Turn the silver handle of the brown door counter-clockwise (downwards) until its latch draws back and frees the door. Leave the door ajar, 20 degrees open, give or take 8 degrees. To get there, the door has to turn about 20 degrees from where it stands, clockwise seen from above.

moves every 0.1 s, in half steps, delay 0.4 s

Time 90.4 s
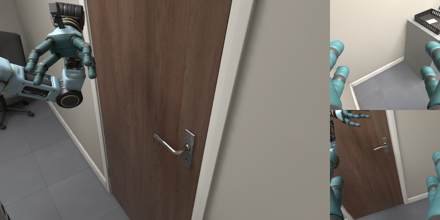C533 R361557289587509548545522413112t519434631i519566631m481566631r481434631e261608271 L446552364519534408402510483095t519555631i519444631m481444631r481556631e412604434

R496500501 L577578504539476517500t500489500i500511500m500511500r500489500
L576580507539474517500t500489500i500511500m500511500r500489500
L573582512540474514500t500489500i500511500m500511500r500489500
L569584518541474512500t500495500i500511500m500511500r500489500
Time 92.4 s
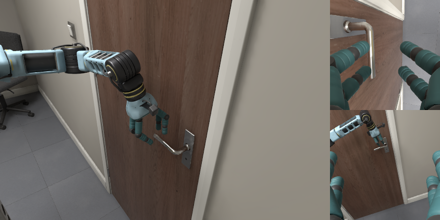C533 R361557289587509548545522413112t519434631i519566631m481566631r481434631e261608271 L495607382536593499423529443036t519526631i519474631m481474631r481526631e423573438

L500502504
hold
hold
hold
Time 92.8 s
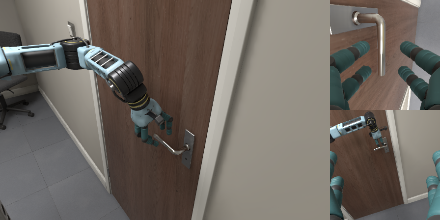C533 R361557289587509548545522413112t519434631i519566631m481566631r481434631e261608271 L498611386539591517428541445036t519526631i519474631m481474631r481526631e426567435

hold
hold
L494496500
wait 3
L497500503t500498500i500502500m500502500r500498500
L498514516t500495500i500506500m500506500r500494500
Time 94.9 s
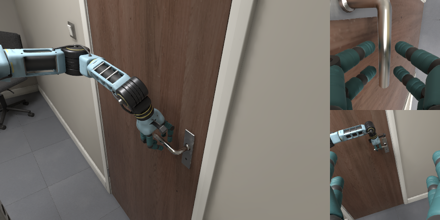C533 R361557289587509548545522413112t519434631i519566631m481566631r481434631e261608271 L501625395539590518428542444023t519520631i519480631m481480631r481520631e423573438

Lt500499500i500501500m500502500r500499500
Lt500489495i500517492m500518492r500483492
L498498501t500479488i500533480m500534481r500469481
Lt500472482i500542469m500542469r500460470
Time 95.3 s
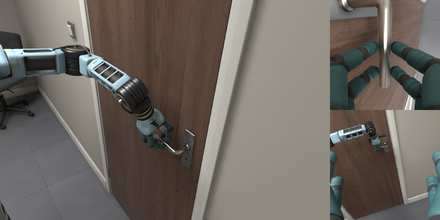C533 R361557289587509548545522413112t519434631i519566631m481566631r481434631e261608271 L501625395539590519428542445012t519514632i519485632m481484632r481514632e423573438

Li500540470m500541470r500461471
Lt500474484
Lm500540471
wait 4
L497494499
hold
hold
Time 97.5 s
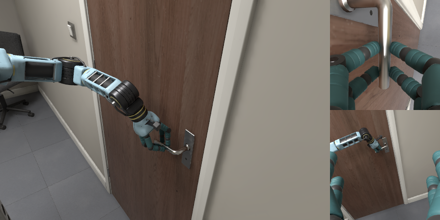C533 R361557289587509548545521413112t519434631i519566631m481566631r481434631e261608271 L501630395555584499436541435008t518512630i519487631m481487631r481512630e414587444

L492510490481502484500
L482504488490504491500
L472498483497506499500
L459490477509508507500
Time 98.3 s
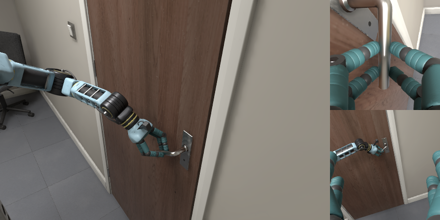C533 R361557289587509548545522413112t519434631i519566631m481566631r481434631e261608271 L500635392570568479442537427008t519512630i519487631m481486631r481511630e399601447

L415466458538516526500
L415468458537516524500
L415470458535516523500
L413474459531518518500
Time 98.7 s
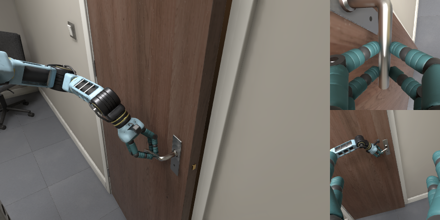C533 R361557289587509548545522413112t519434631i519566631m481566631r481434631e261609271 L490632388560579487434540437008t518512630i519487631m481486631r481511630e401597449

L414480461525518514500
L417484464517516510500
L423488468511514506500
L431492473508512503500
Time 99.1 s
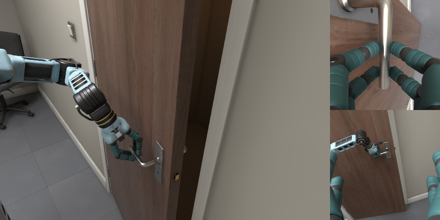C533 R361557289587509548545522413112t519434631i519566631m481566631r481434631e261609271 L477628382549587499424542451008t518512630i519487631m481486631r481511630e409589447

L442494478505512502500
L452494482503510503500
L462494485503508503500
L471494488
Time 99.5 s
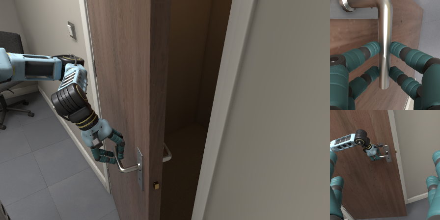C533 R361557289587509548545521413112t519434631i519566631m481566631r481434631e261608271 L464626377544589504418543463008t518512630i519487631m481486631r481512630e413585446

L479496491503504501500
hold
hold
hold
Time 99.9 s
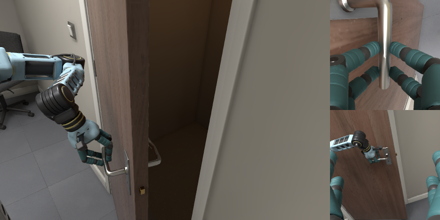C533 R361557289587509548545521413112t519434631i519566631m481566631r481434631e261608271 L457625374543590505415543468008t518512630i519487631m481487631r481512630e414584445

L497496497500500500500
hold
hold
L497498499
hold
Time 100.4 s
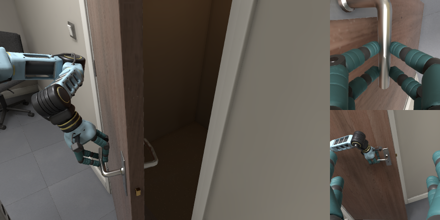C533 R361557289587509548545521413112t519434631i519566631m481566631r481434631e262608271 L455625374543590505415543469008t518512630i519487631m481487631r481512630e415584445

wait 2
Lt500478488i500536476m500536477r500466478
Lt500490496i500517493m500517493r500484493
L499496496t500501500i500499500m500499500r500501500
Lt500503500i500497500m500497500r500503500
L499496496t500504500i500496500m500496500r500504500
Lt500514500i500486500m500486500r500515500
Lt500517501i500484500m500484500r500517500
Lt500513501i500487500m500488500r500514500
Lt500506500r500507500
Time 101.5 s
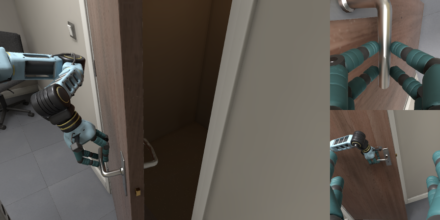C533 R361557289587509548545521413112t519434631i519566631m481566631r481434631e261608271 L455625373543590505415543469013t518514630i519485631m481484631r481514631e415583445

Li500498500
hold
hold
hold
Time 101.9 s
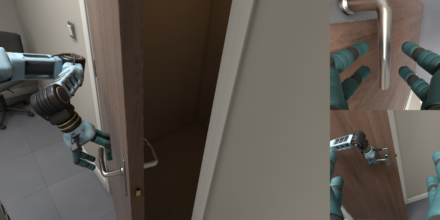C533 R361557289587509548545522413112t519434631i519566631m481566631r481434631e261608271 L455625373543590505415543470039t518528631i519473631m481472631r481527631e415583444

L494492502
L492486501
L485470500499500503500
L478456500498500505500
L471442498497500510500
L467434498495500515500
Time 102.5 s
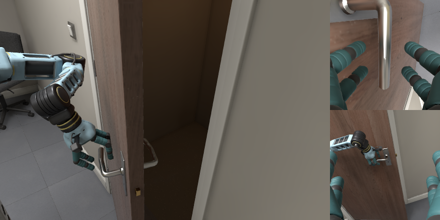C533 R361557289587509548545522413112t519434631i519566631m481566631r481434631e261608271 L455625373543590505415542469046t518531631i519469631m481469631r481531631e415583445

L469432497493500520500
L471436498491500525500
L478450498492500524500
L483464500493500520500
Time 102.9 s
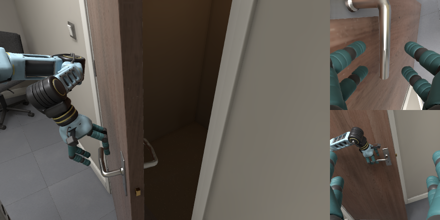C533 R361557289587509548545522413112t519434631i519566631m481566631r481434631e261608271 L452619373541591504414540469046t518531631i519469631m481469631r481531631e415584444

L489478500496500512500
hold
hold
hold
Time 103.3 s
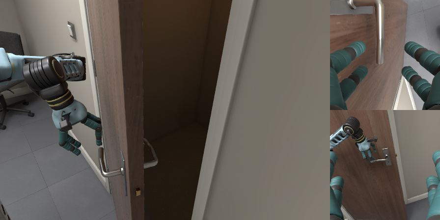C533 R361557289587509548545522413112t519434631i519566631m481566631r481434631e261608271 L447609372530595500410528468046t518531631i519469631m481469631r481531631e417583443

hold
hold
hold
L499502503
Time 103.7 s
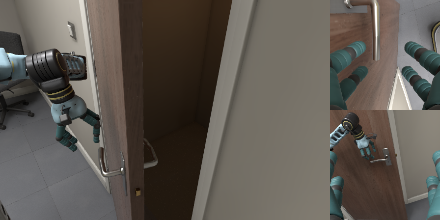C533 R361557289587509548545522413112t519434631i519566631m481566631r481434631e261608271 L446607372525597499408523467046t518531631i519469631m481469631r481531631e418582442

hold
hold
hold
hold
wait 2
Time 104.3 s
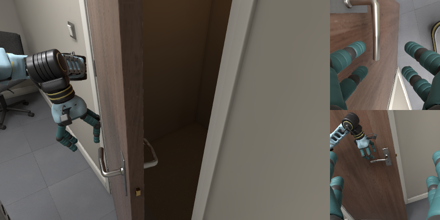C533 R361557289587509548545522413112t519434631i519566631m481566631r481434631e261608271 L446607372525597499408523467046t518531631i519469631m481469631r481531631e418583442

hold
hold
hold
hold
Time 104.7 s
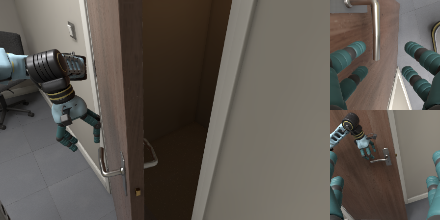C533 R361557289587509548545522413112t519434631i519566631m481566631r481434631e261608271 L446607372525597499408523467046t518531631i519469631m481469631r481531631e418583442

hold
hold
hold
hold
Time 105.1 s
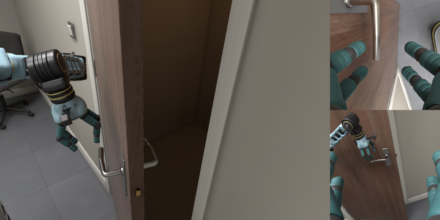C533 R361557289587509548545522413112t519434631i519566631m481566631r481434631e261608271 L446607372525597499408523467046t518531631i519469631m481469631r481531631e418583442

done
